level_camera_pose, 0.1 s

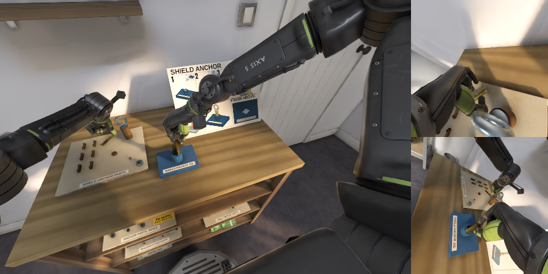R -91 365 342, -6 100 1, -98 -6 17, 0, tips 15 40 125, 17 54 126, 7 44 67, -10 41 60, -21 40 54. L -428 467 485, 4 100 6, 91 -1 -41, 20, tips 17 -22 107, 17 -72 107, 7 -43 74, -10 -40 66, -21 -39 59. Base. Camera 498, 0 71 70, 100 0 0
R477591336494600501402494517000t500500500i500500500m500500500r500500500l500500500 L393617371504600506591499459020t500500500i500500500m500500500r500500500l500500500 B500500500

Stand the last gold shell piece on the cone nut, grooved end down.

R476592337494600498401494510000t500506498i501494498 L392621371503600506591500459016t500498499i500502500m500500499l500500499
